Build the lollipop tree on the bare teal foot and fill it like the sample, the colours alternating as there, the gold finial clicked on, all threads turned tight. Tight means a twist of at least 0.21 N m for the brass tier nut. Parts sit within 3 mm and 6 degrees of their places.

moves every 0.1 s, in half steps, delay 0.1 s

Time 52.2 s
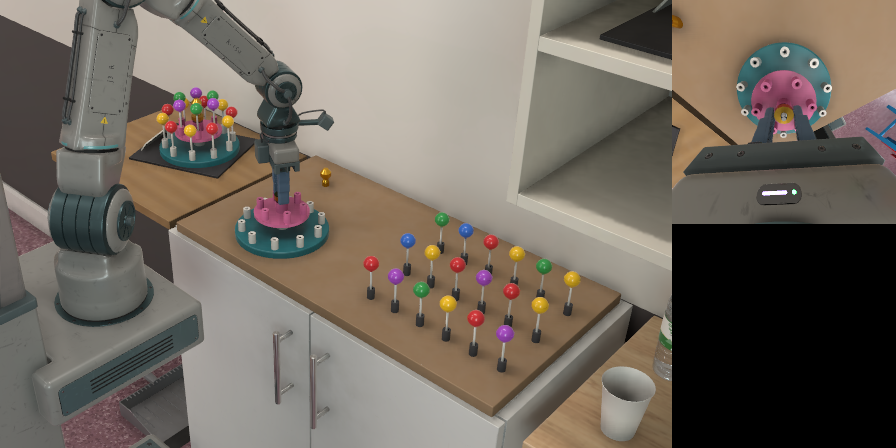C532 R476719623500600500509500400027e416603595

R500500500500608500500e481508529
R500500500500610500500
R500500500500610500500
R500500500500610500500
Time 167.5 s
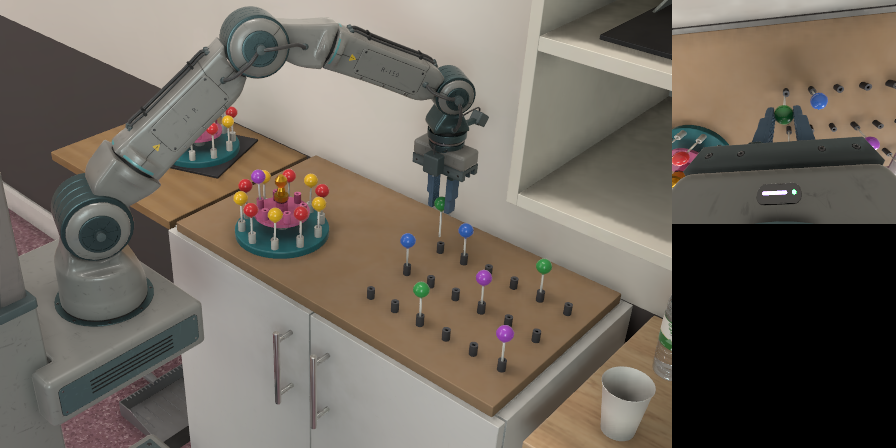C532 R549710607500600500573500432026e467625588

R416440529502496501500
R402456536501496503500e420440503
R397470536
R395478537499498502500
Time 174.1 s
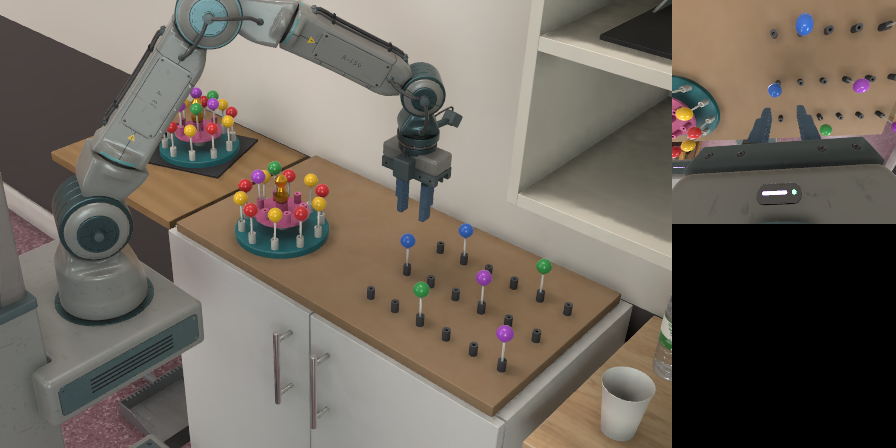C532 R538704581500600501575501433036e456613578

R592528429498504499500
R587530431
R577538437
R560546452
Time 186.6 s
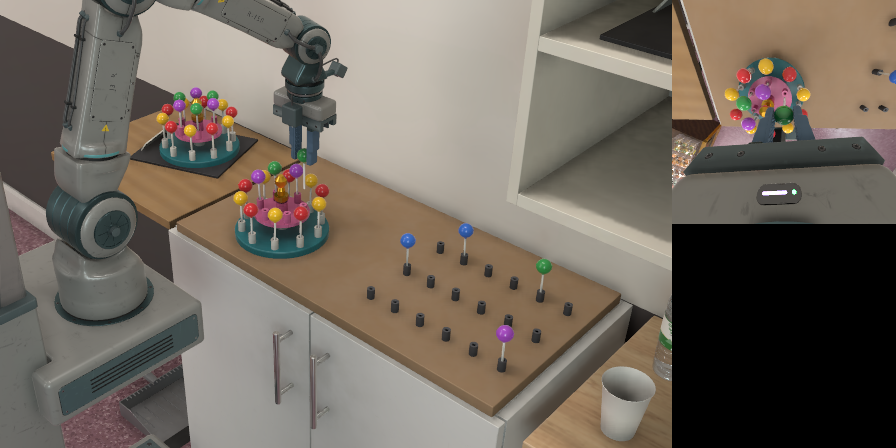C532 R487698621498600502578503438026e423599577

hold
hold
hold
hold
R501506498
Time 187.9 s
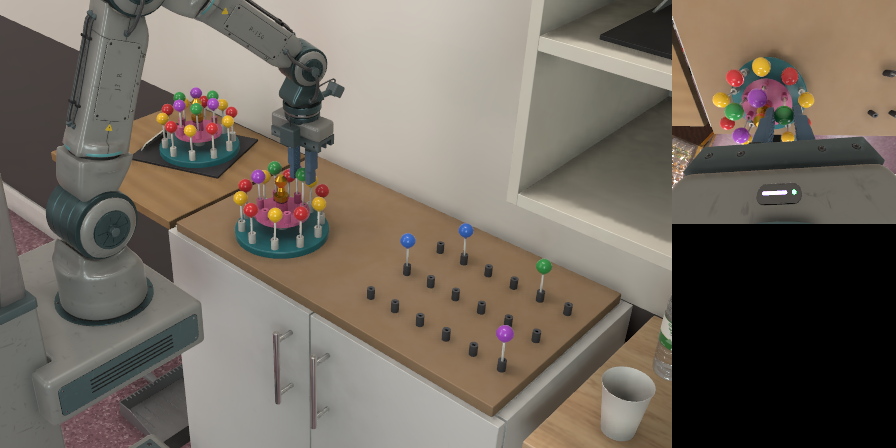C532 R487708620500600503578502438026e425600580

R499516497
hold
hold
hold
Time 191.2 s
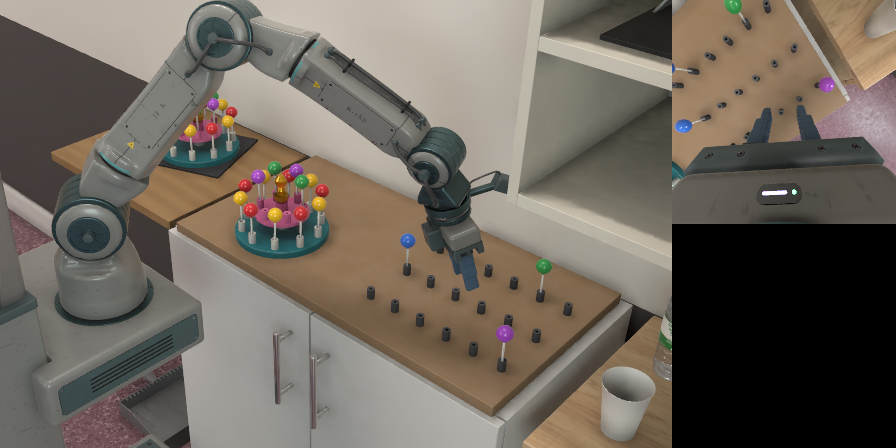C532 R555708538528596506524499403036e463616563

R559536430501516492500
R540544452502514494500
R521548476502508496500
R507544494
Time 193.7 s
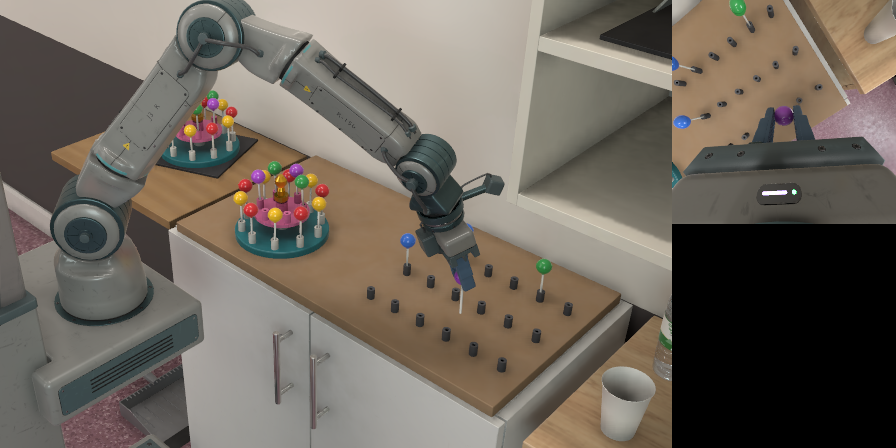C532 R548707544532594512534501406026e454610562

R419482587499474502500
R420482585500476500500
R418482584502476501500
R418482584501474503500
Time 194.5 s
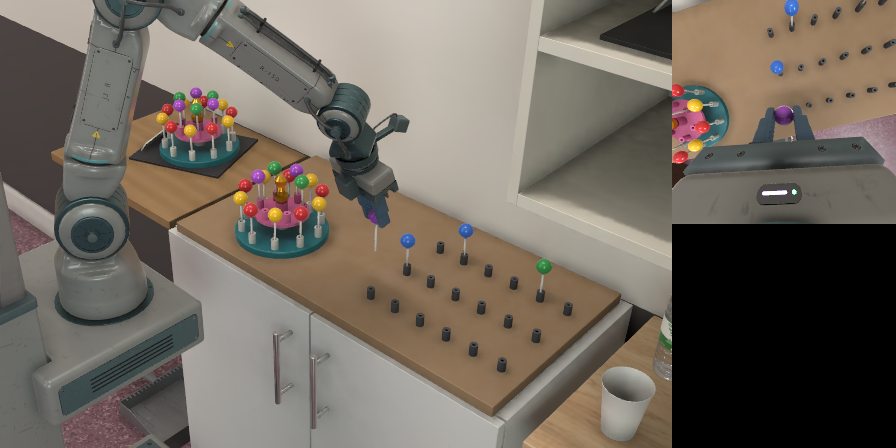C532 R517700576525594522562502422026e427599565

R420482585501474503500
R417482586502474501500
R418482584500476500500
R419484583500476500500
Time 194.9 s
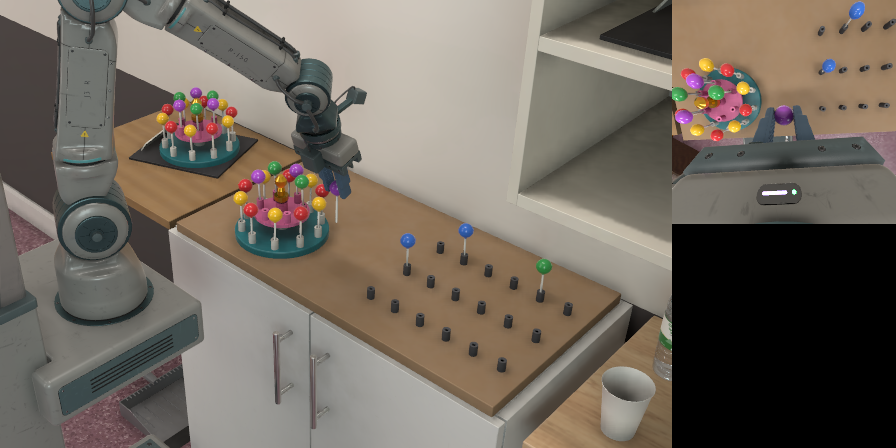C532 R501696593520594527575503434026e415596563

R419488583501476503500
R429500574501478503500
R444514559501480503500
R464526537501486503500
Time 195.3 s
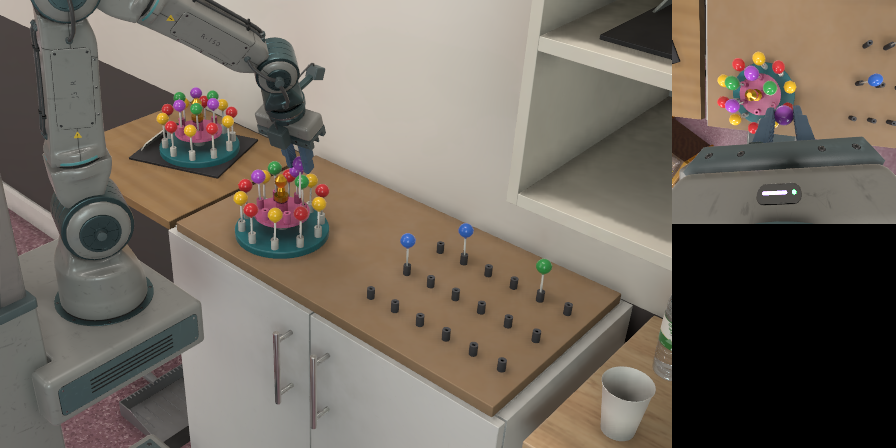C532 R483694610514595529586503449026e405596562

R485530515
R497524503
hold
hold
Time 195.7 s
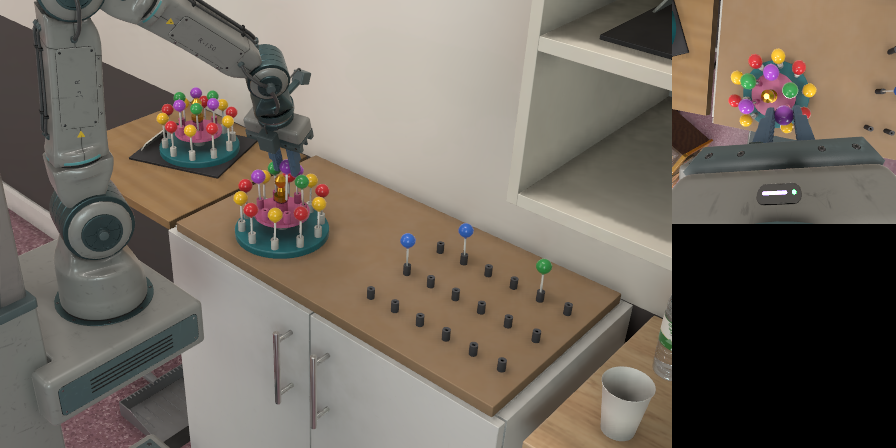C532 R480699614512595530588504453026e407596563

hold
R500500500
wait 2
R498506499497500497500
R498514499493500495500
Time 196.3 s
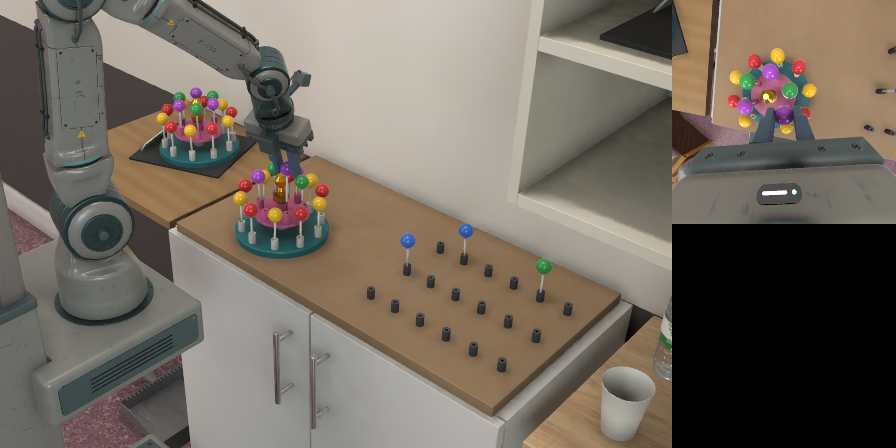C532 R480700613512595530588504453026e407596563

R498520499
R499524497497500497500
R499524497
R499524497501500498500
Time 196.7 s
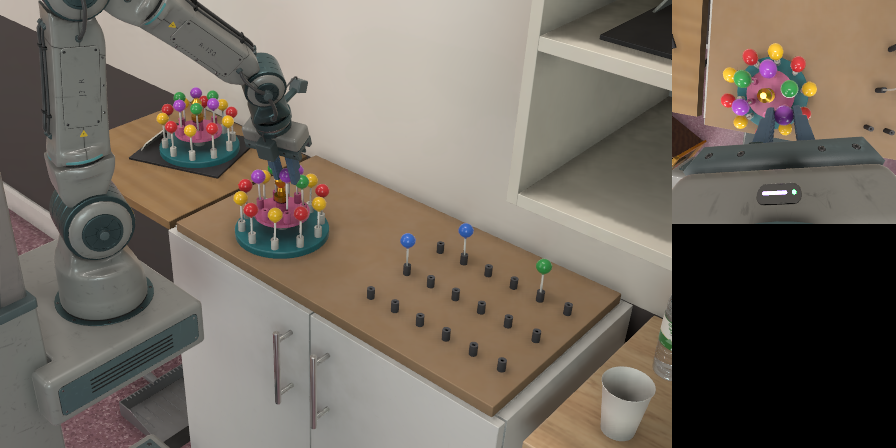C532 R480704613515595527588500453026e408596564

R500526500503500499500
R499528497503500497500
R499522497503500497500
R499516497
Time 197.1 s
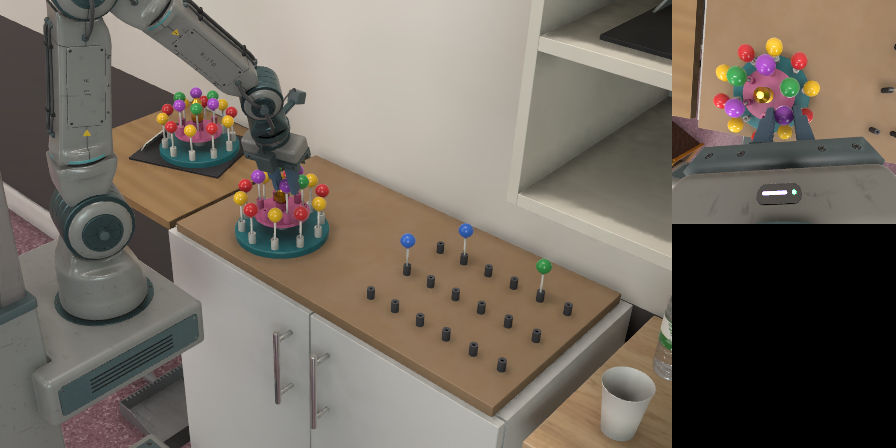C532 R480709613516594529588499452026e411596565

hold
hold
hold
R500502500500500500511
hold
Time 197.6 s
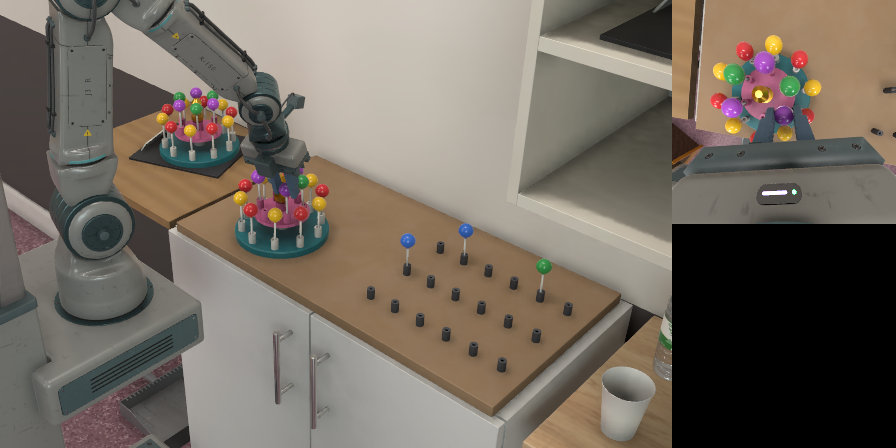C532 R480710613517594530588499453026e412596565

hold
hold
R500488500
R500468500
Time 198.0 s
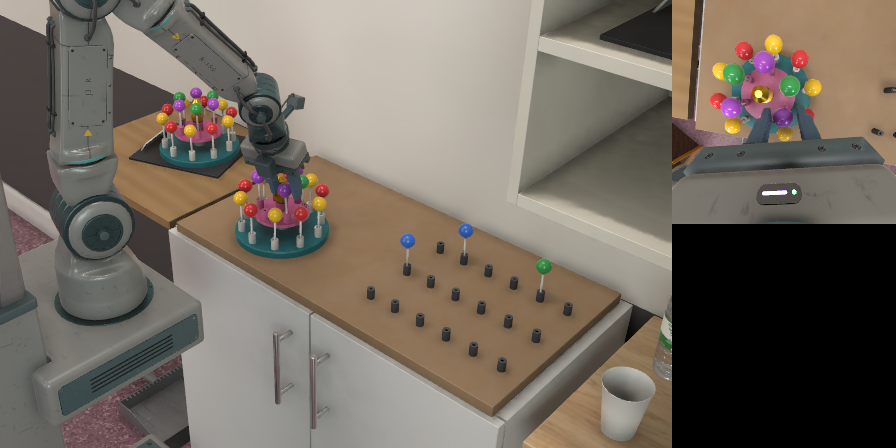C532 R480711613517594530588499453037e412596565

R505438498500504500500
R516412494503508499500
R539412484503512499500
R571432472501514498500
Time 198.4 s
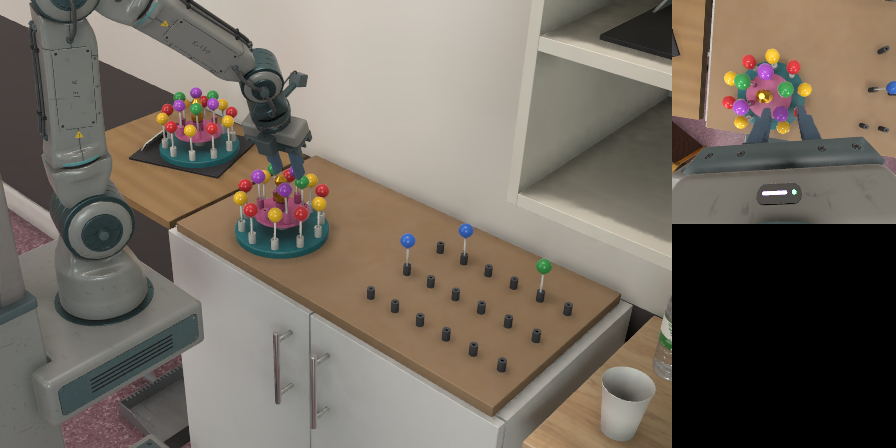C532 R482697612518594530586499449037e405596562

R596468463501516498500
R610498458503516499500
R613516455503516499500
R617522457502516496500
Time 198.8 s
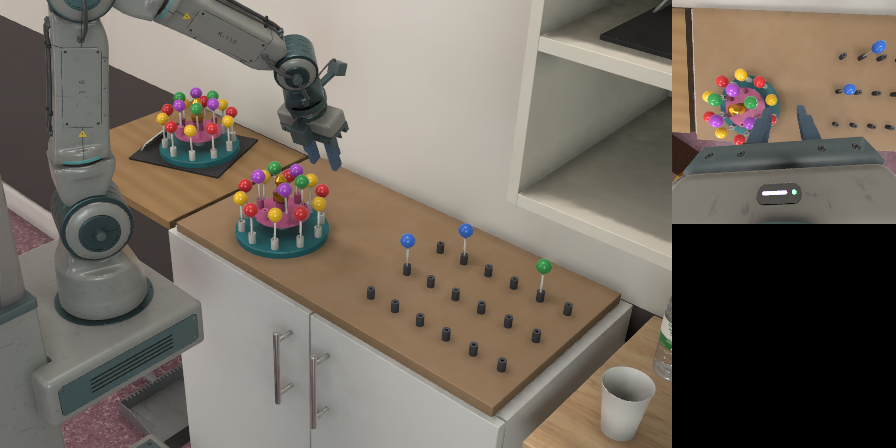C532 R500692605522593529580500441037e411596563

R614524458502516496500
R613524455502516496500
R613524455503516497500
R615524456502518496500
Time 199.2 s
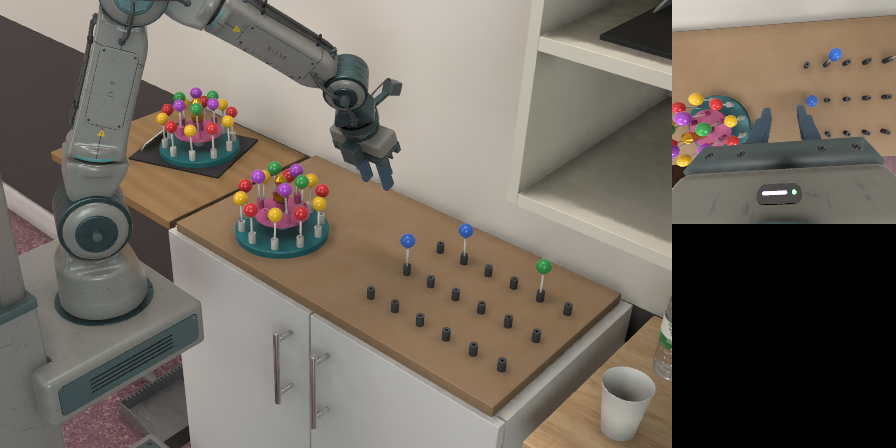C532 R524696596526592527573499432037e429599569

R612524457502518496500
R612524457502516496500
R613522455503516497500
R615522456503516497500
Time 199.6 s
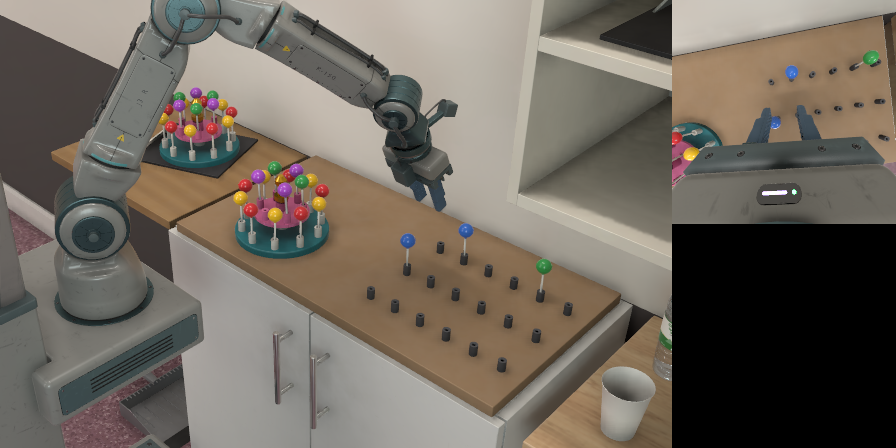C532 R549702586531592525564499423037e452609571

R612522457502516496500
R612524457502516496500
R612524457502516496500
R613526455503518497500
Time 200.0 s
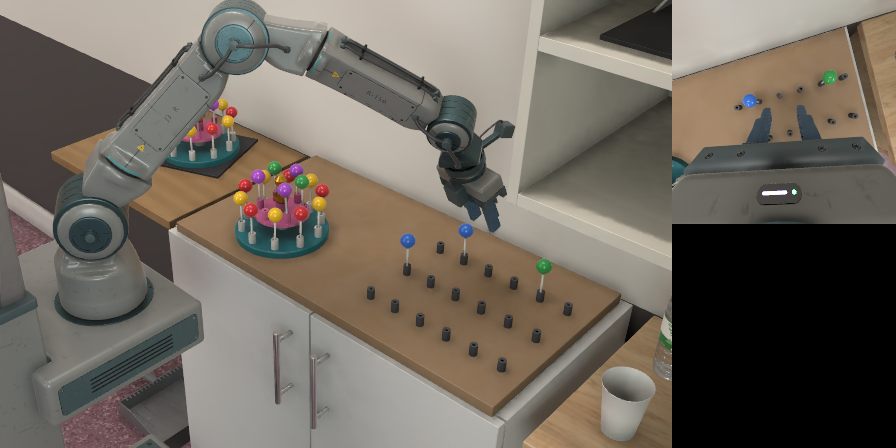C532 R569706578535591523556499417037e465618570

R607530459503516497500
R596538463501514498500
R570546474501512498500
R538552488
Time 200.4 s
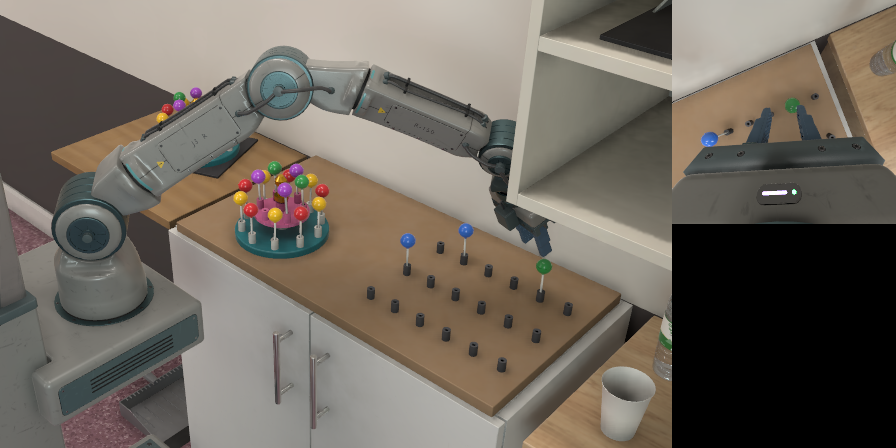C532 R590713570538590520547500412037e481635567

R512548497501504498500
R502538501
R500526500
hold
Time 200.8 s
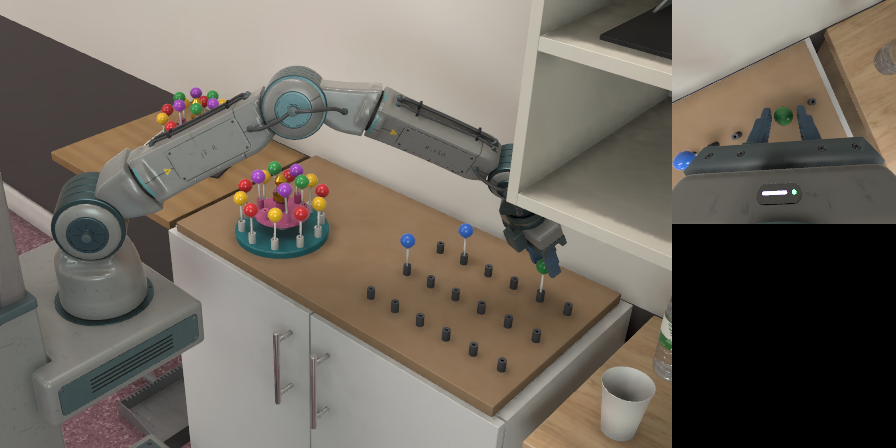C532 R593722569539590520545500411037e486643567

hold
hold
R500500500500500500484
hold
hold
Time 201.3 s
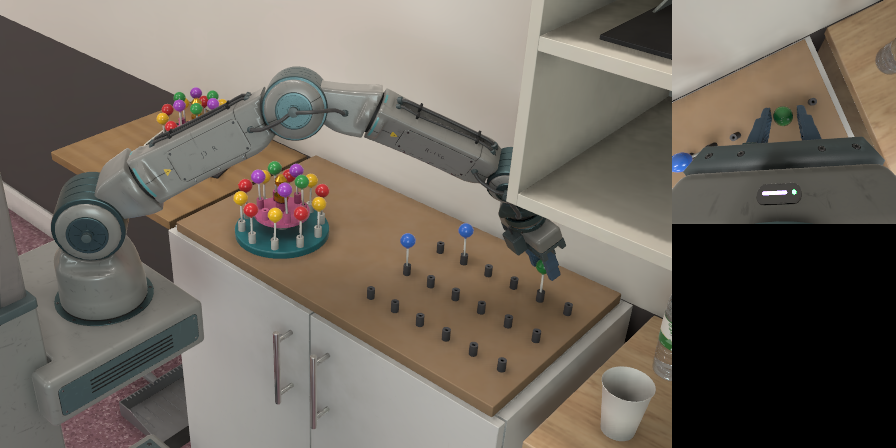C532 R593723569539590520545500411035e486643567

hold
R497498501
R497482501
R497462501
R487442505500502500500e479470513
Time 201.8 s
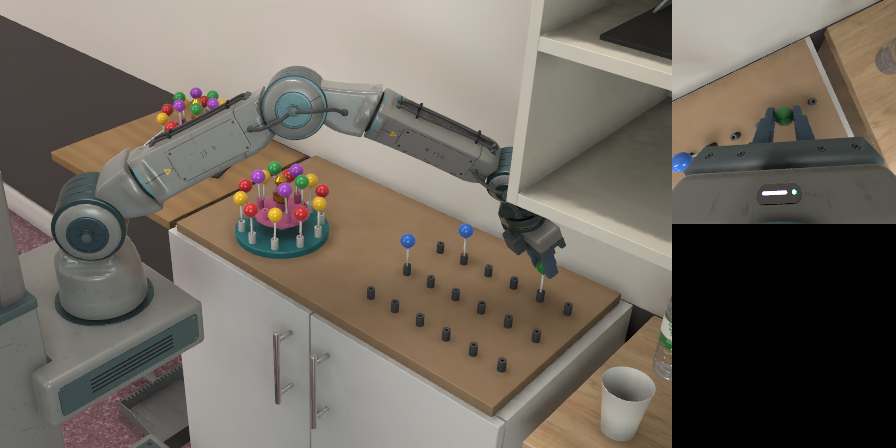C532 R593722569539590520545500411026e486643567

R471438511500506500500e464450522
R439442526500510500500e442424529
R411450534500512500500e420408533
R394460539502514501500e409406535
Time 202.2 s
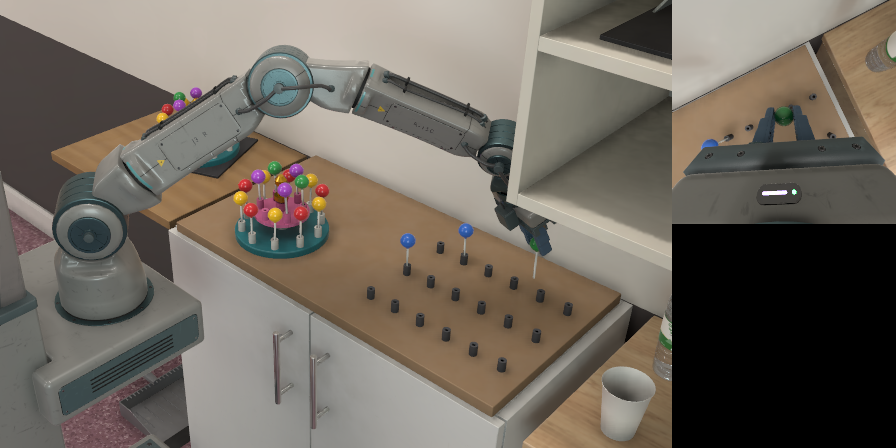C532 R587710571540590518542500409026e479633570

R391466540502514501500
R391470540501514503500
R390470542499514502500
R390468544499514502500
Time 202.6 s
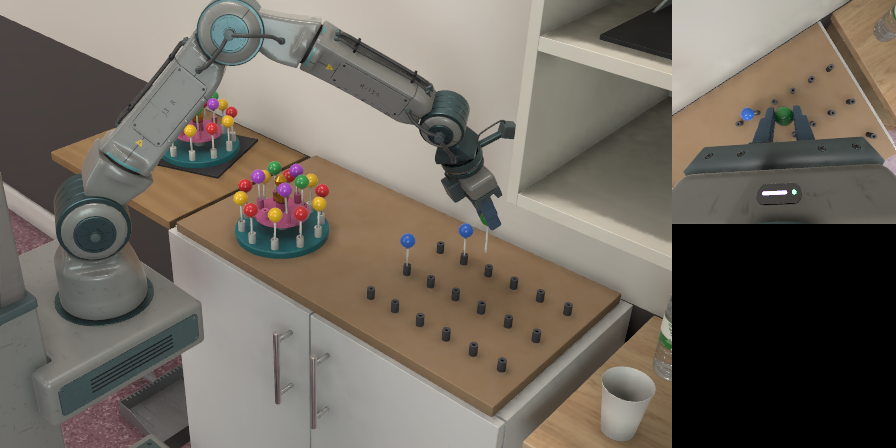C532 R565703579542590515533501405026e460616576

R390468544499514502500
R390468542501514503500
R390470542502514501500
R391470540502514501500
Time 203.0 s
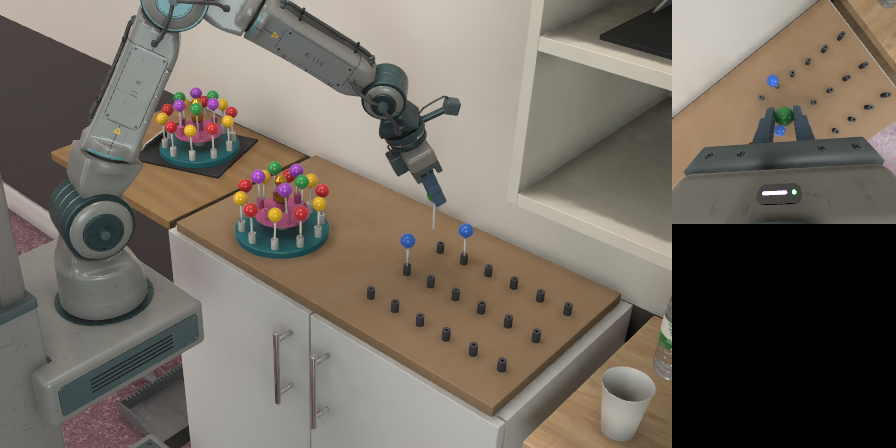C532 R543697588542590511523501403026e440604579

R390468542502516501500
R392468543501516503500
R392468543499514502500
R390468542499514502500
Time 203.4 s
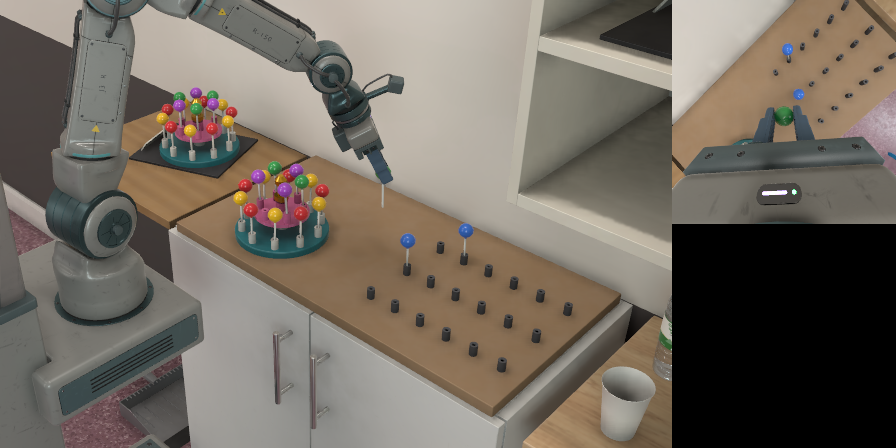C532 R521691596543590508513503401026e420598572

R390468542502514501500
R390468542502516501500
R390470542499516502500
R390474542499514502500
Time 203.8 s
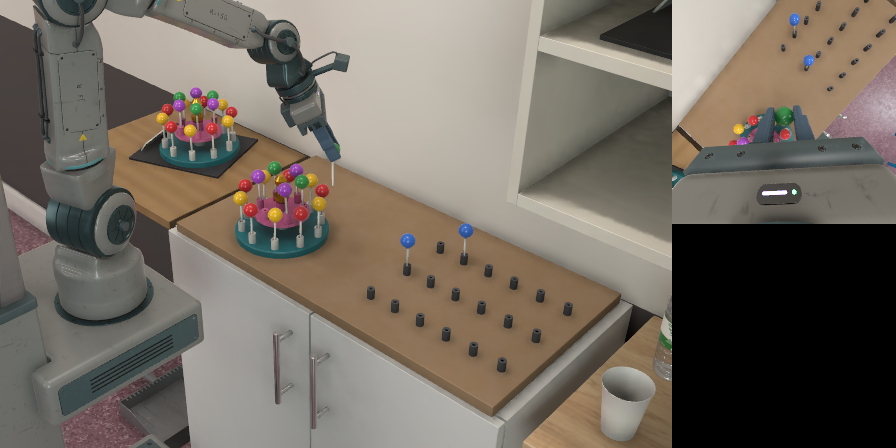C532 R499684604544590504503503400026e407596557

R390486542501514503500
R401518538502514501500
R419550532502514501500
R450576520499512502500
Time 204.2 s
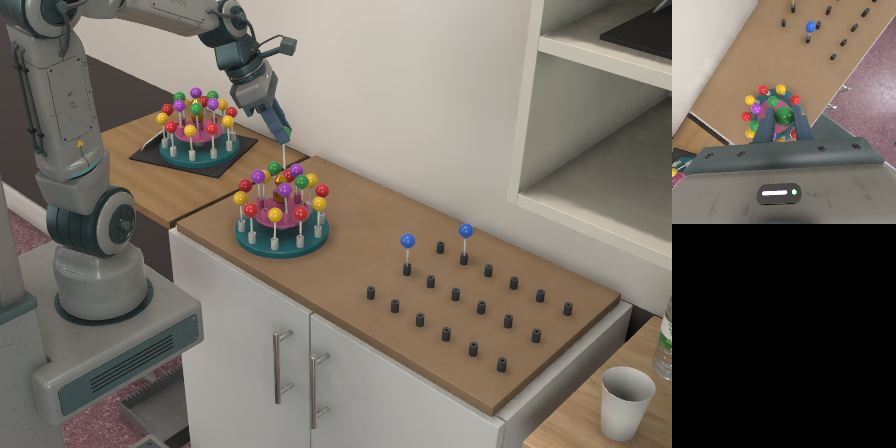C532 R478682612544590500493503400026e401596549

R476580509501510503500
R492566503
R497544501502504501500
R498520499
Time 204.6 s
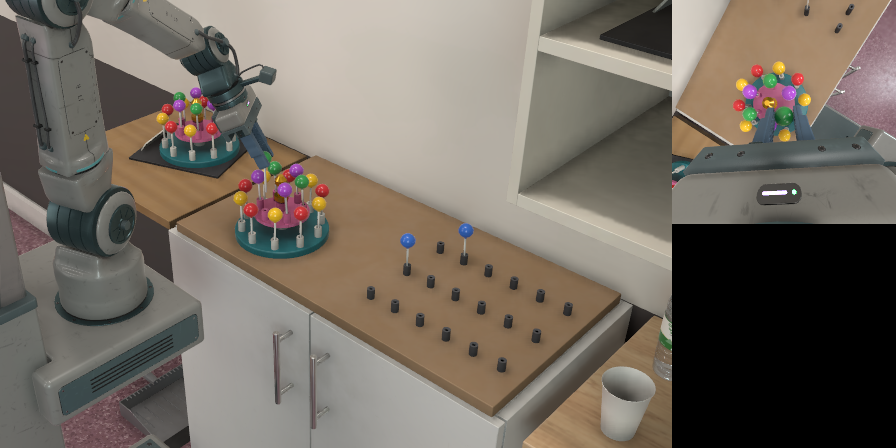C532 R471697615543590497486503401026e403596556

hold
hold
hold
R502500501
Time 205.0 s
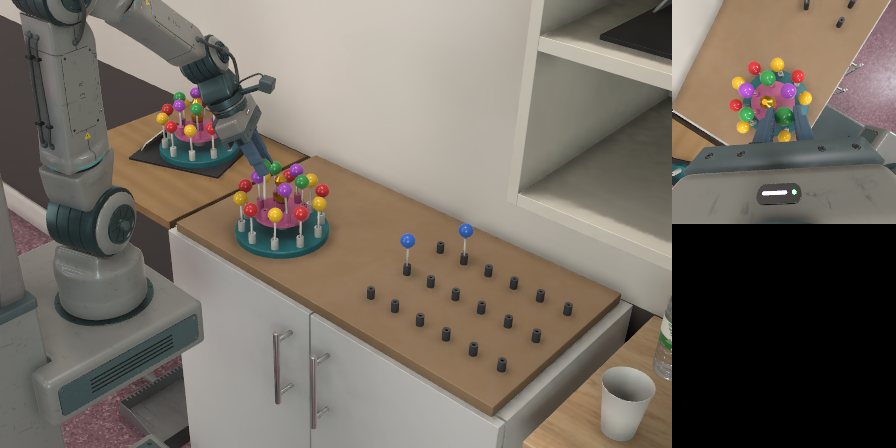C532 R471699615543590497485504401026e404596558

hold
hold
hold
R500506500497500501500
R500514500495500502500
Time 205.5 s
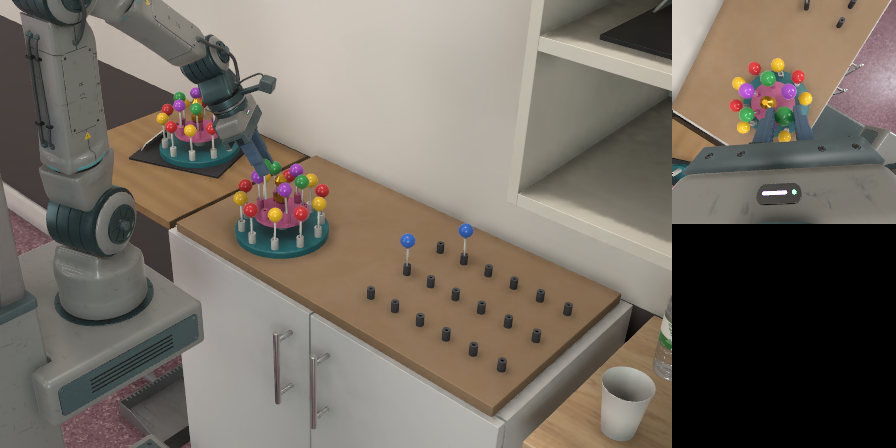C532 R471699615543590497485504401026e404596558

R499522502
R500524500498500504500
R498524499
R499522497500500500500
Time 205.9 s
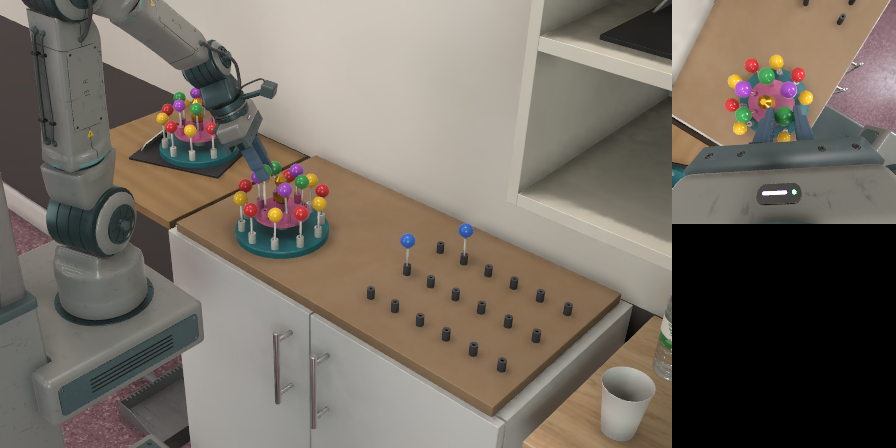C532 R471703615542591495485501401026e406596561

R499524497503500497500
R499526497505500498500
R499524497
R500518500503500499500
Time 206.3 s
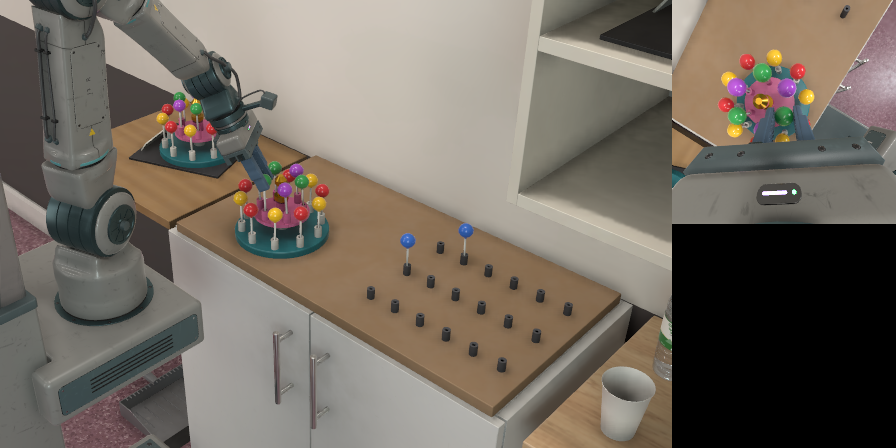C532 R470708614542591497485503401026e407596564

hold
hold
hold
R500502500500500500511
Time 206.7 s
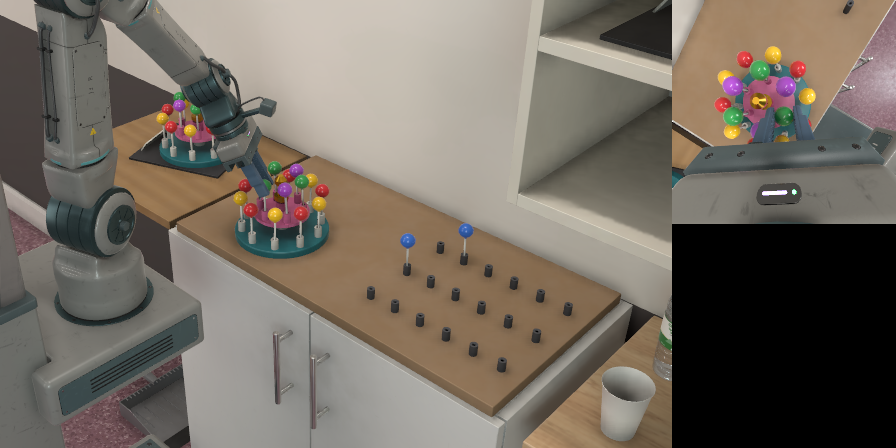C532 R470710614543590497485504401026e408596565

hold
hold
hold
R500496500
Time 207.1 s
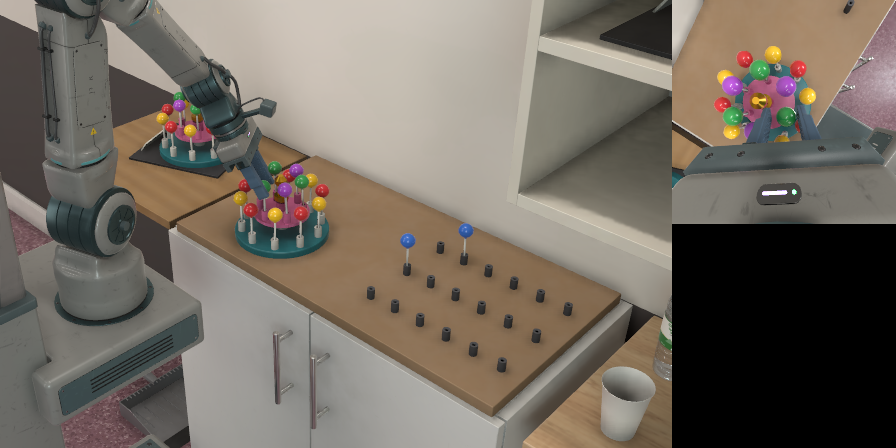C532 R470710614543590497485504401037e408596565

R500478500
R501458498499500502500
R508436491501500509500
R520424478501498518500
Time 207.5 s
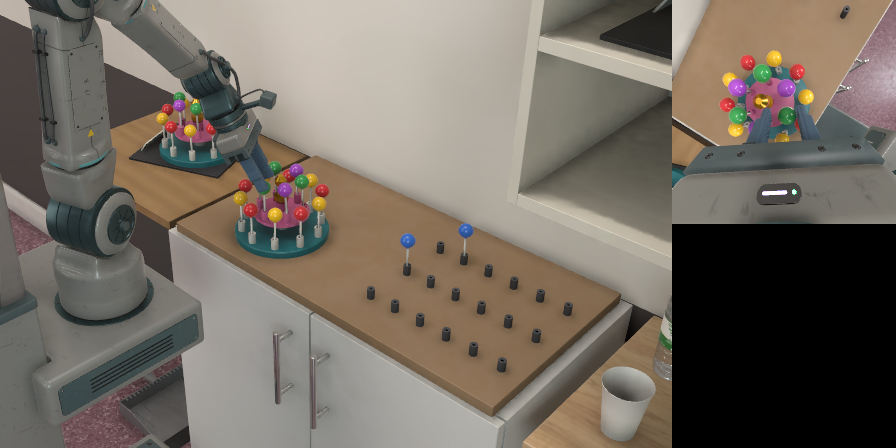C532 R470705614542591497485504401037e406596562

R544432458502498525500
R565452441502500531500
R580474430501500533500
R584484427501498533500
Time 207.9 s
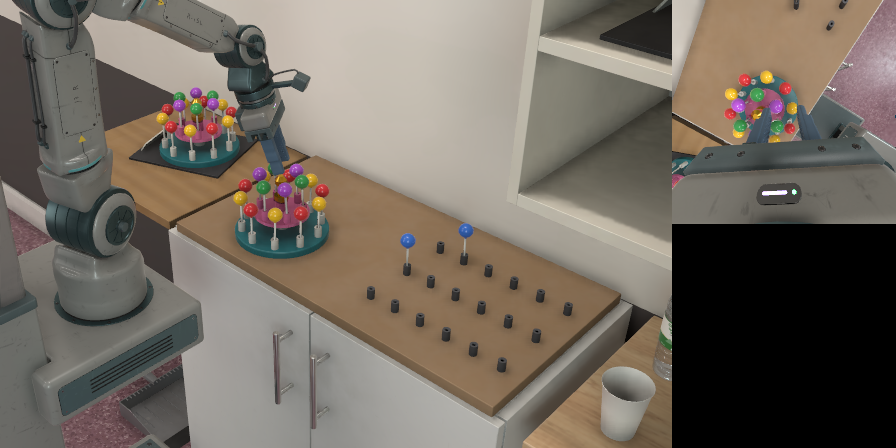C532 R482692603521598499485502401037e406596557

R576488430500498530500
R566490439500498526500
R548492455500498520500
R532494470501500513500
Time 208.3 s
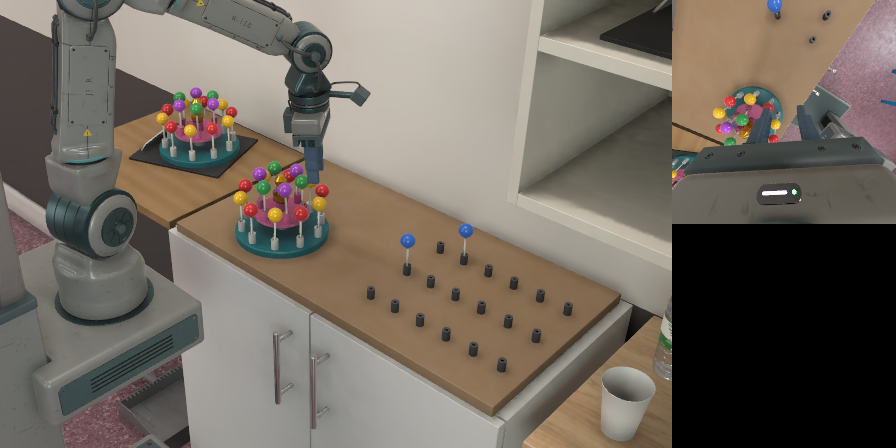C532 R494690592504600500485500401037e414596566

R515498485
hold
R500500500
hold
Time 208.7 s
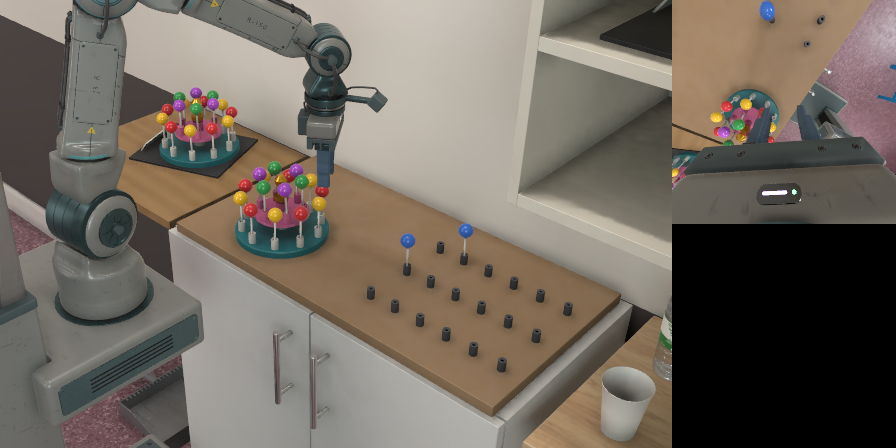C532 R497690589500600500485500401037e419597570

hold
hold
R500500500500500500540
R500500500500500500540
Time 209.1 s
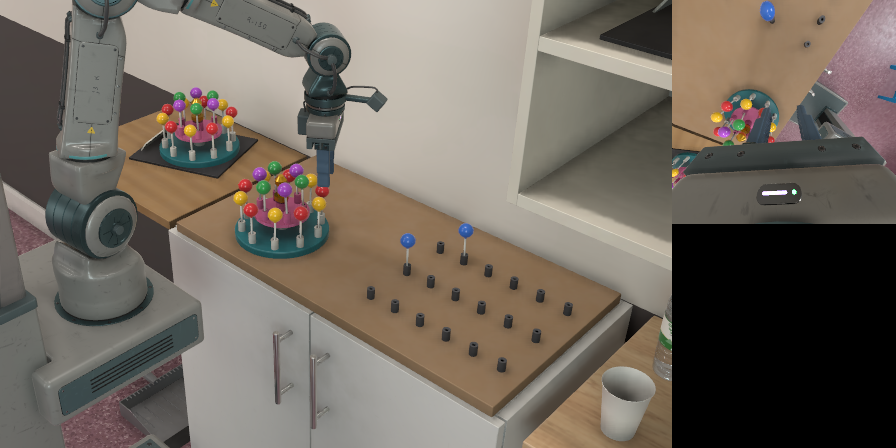C532 R497690589500600500485500401041e418597570

R500500500500500500540
R500500500500500500534
hold
hold
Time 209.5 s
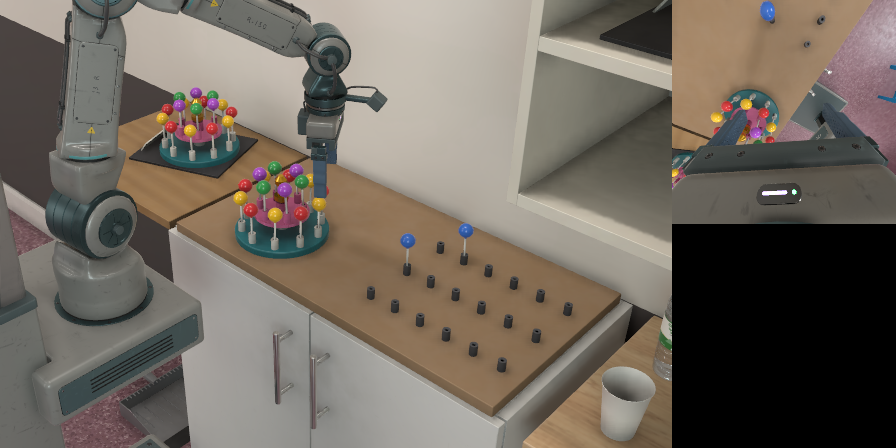C532 R497690589500600500485500401110e418597570

hold
hold
hold
hold
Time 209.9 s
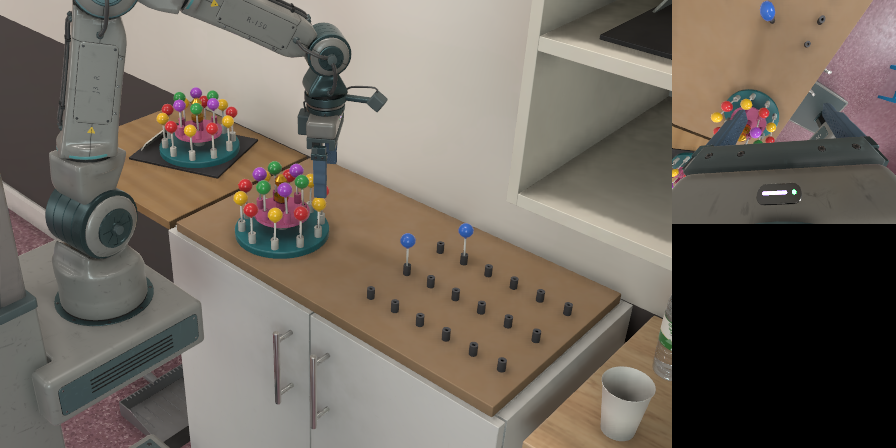C532 R497690589500600500485500401110e419597571

hold
hold
hold
hold
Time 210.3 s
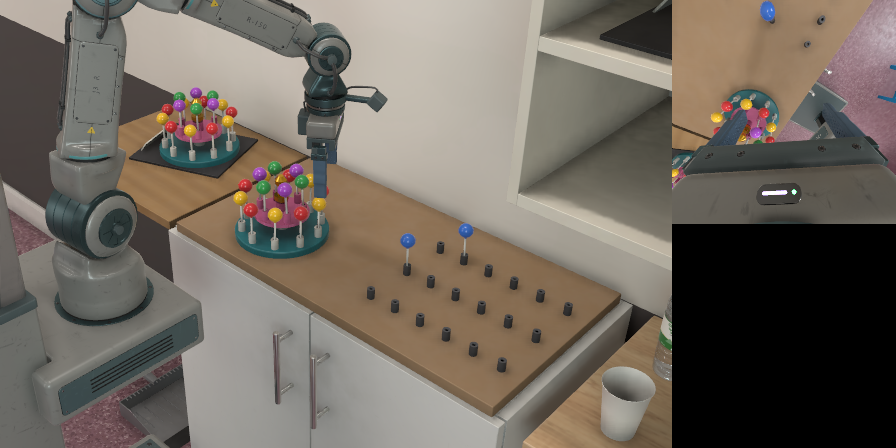C532 R497690589500600500485500401110e419597571

done
